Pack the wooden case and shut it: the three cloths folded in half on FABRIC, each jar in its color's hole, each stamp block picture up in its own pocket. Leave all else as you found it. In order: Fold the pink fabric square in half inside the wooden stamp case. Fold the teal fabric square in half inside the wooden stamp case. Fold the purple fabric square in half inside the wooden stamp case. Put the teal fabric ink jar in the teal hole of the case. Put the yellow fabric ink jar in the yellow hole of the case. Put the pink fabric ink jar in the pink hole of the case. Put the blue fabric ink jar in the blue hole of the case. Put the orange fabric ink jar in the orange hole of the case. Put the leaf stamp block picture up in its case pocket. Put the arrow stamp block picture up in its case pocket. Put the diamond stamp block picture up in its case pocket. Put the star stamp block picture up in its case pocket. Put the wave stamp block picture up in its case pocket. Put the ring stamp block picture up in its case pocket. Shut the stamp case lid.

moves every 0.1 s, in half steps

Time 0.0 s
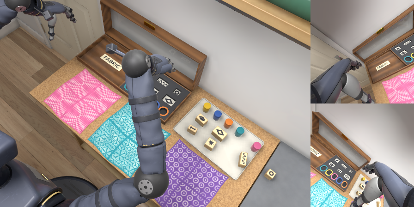C560 R503684382500600500557500582096t515488623i521606624m504606625r487607622l472604602e502682297 L416689443500600500443500418096t515512623i521394624m504394625r487393622l472396602e336686412

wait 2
Li501500500r500511501l500502501
Li502500500m501500500r500542494l502524507
Li502500500m502500500r502564467l506554496
Lr503552448l507562468
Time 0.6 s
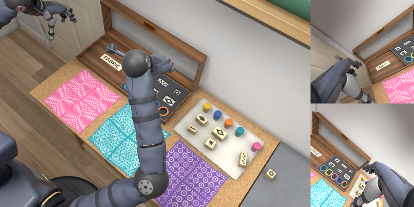C560 R503684382500600500557500582096t515488623i521606624m504606625r487607622l472604602e502682297 L416689443500600500443500418096t515512623i523395624m505394625r488436614l474422609e336686412

Lr502523455l504538454
Lr501503476l502512463
Ll500499484
Lr500500497
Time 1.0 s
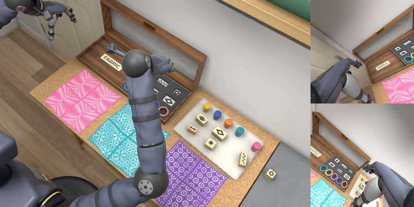C560 R503684382500600500557500582096t515488623i521606624m504606625r487607622l472604602e502682297 L416689443500600500443500418096t515512623i523394624m506394625r490460568l479461562e336686412

Lr500500498l500500498
Ri501500500r500489501l500498501
Ri502500500m501500500r500458494l502476507 Ll501500499
Rm502500500r502436467l506446496
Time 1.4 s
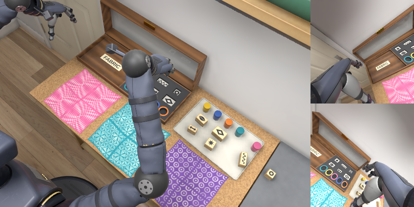C560 R503684382500600500557500582096t515488623i522605624m504606625r487578620l473590608e502682297 L416689443500600500443500418096t515512623i523394624m506394625r490460566l479461560e336686412

Rm502500500r503448447l507439468
Ri501500500r502476456l504462454
Rl502488463
Rl500500483
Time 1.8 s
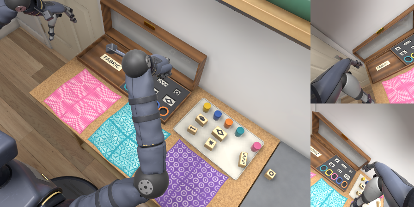C560 R503684382500600500557500582096t515488623i524605624m506606625r490539571l478539563e502682297 L416689443500600500443500418096t515512623i523394624m506394625r490460566l479461560e336686412

Rt500501500i500499500m500499500r500501495l501500494 Lt500499500i501502501m500501500
R496504501t500509501i500488501m500491500 L499504498t500491501i501512501m500509500
R487512503t500511501i500485501m500488500 L498510497t500488501i500514501m500512500
R476522505501502502500t500515501i500487500m500488500 L494520495499502498500t500486501i500512500m500512500
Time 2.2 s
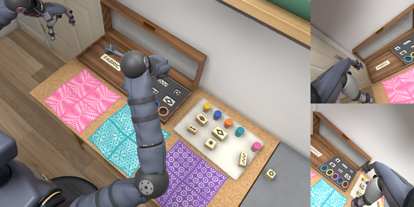C560 R502686382500600500557500582086t515495624i524595625m506599625r490540566l479539559e503682297 L416690443500600500443500418086t515505624i524406626m506402625r490460566l479461560e335686412

R463532508t500512500i500489500m500488500 L491530492t500489500i500510499m500512500
R451544512502502503500t500513500i500488500m500488500 L488542491498502497500t500490500i500511500m500512500
R440556513502502503500t500513500i500489500m500488500 L487552487498502497500t500488500i500512500m500512500
R434562515502502503500t500506500i500495500m500490500 L486558485499502496500t500494500i500506500m500510500
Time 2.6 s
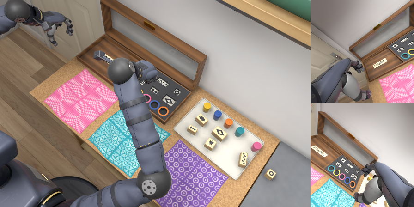C560 R491696385498600502558500581052t515513624i524579625m506582625r490540566l479539559e504685297 L413700440502600499442500419055t515489624i524420625m506418625r490460566l479461560e330692414

R429566516502502503500t500504500i500497500m500495500 L485560484498502494500t500496500i500504500m500505500
R427566516504504505500t500499500i500499500m501500500 L483560485496504495500t500497500m500503500e457532503
R427568516504504505500t501511499i500493500m500495499r500500498l500500499 L483562485496504495500t500497500
R428566517504502505500t500502500i500499500m500498500r501500500l500500501 L485562484t500495500i500503500m500504500r500500499l500500499
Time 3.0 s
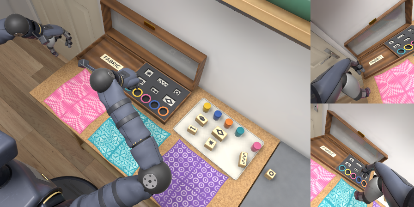C560 R475711389496600505560499580042t516518624i524575625m506577625r490540565l479539559e505687301 L410714437506600497440501420048t515485624i524423625m506422625r490460566l479461560e320699415

R428568517504502505500t500512498i500494499m500493498r500500499l500500499 L485562484498502497500t501485498i499508499m500508498r500500497l500500497
R428568517502504503500t499497500i500503500m500501500r500500501l500500501 L485562484496504495500t500499500i500499500m501500500r499500500l500500499
R427568516502504503500e485502539 L483562485496504495500i500497500r500500501l500500501
R427566516504504505500 L482562483498504497500m500495501
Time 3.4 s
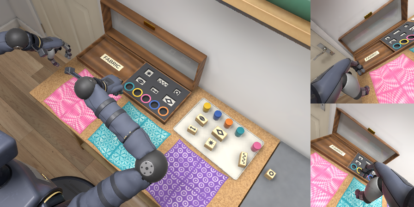C560 R461724392494600506562499578041t515519624i524576625m506576625r490540566l479539560e502689309 L408725434508600495438501421041t515480624i523424625m507425625r490460565l479461559e313707415

R427566516504502505500 L484562482498502497500
R431570515502502503500 L485562484496502495500
R434572515504502502500 L486566485496504495500
R447578513504502502500 L487574490
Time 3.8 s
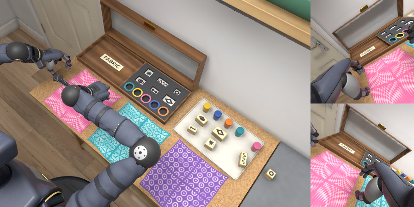C560 R445740396491599510564498577045t515517624i524577625m506577625r490540566l478539560e497692320 L404741430511599493436502423046t515483624i523423625m506422625r490460566l479461560e305714413

R466584508502502503500 L492582493e476526491
R484580502 L498578497e482520493
R494568499 L500568497
R500550500 L499552498
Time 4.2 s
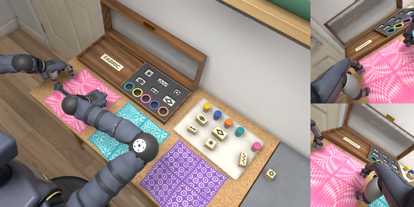C560 R441756396490599510564499576045t515517624i524577625m506577625r490540566l478539560e496698326 L403757429511599493436502423046t515483624i523423625m506422625r490460566l479461560e302719412

R500536500 L499536498499500498500
R500520500 L502518499
L500506500
hold
